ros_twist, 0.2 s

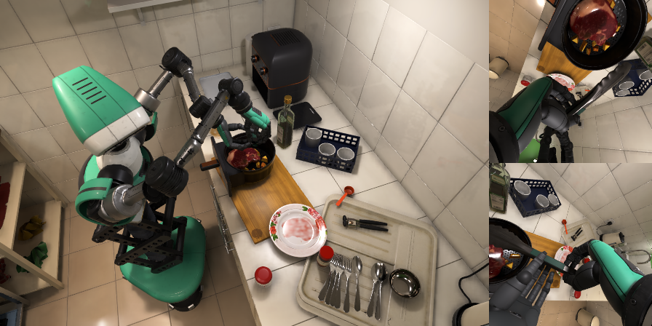R 549 -14 348, -16 -20 -97, 99 0 -16, 14, tips 14 31 124, 24 60 125, 6 61 125, -10 43 56, -22 41 51. L 536 41 301, 99 -4 -16, 16 33 93, 18, tips 14 -22 124, 22 -56 125, 4 -54 123, -12 -52 120, -27 -53 110. Base. Camera 524 -754 1123, -2 63 -77, 100 -2 -4

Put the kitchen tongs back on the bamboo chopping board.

right_twist: {linear: {x: 0.072, y: -0.174, z: -0.029}, angular: {x: -0.05, y: 0.00, z: -0.15}}
right_gripper: {position: 0.000}
right_thumb: {thumb_x: 0.000, thumb_y: 0.000, thumb_z: 0.000}
right_index: {index_x: 0.000, index_y: 0.000, index_z: 0.000}
right_middle: {middle_x: 0.000, middle_y: 0.000, middle_z: 0.000}
right_ring: {ring_x: 0.000, ring_y: 0.000, ring_z: 0.000}
right_little: {little_x: 0.000, little_y: 0.000, little_z: 0.000}
left_twist: {linear: {x: 0.074, y: -0.174, z: -0.035}, angular: {x: -0.05, y: 0.01, z: -0.14}}
left_gripper: {position: 0.003}
left_thumb: {thumb_x: 0.000, thumb_y: 0.000, thumb_z: 0.000}
left_index: {index_x: 0.000, index_y: 0.000, index_z: 0.000}
left_middle: {middle_x: 0.000, middle_y: 0.000, middle_z: 0.000}
left_ring: {ring_x: 0.000, ring_y: 0.000, ring_z: 0.000}
left_little: {little_x: 0.000, little_y: 0.000, little_z: 0.000}
cmd_vel: {linear: {x: 0.000, y: 0.000}, angular: {z: 0.00}}
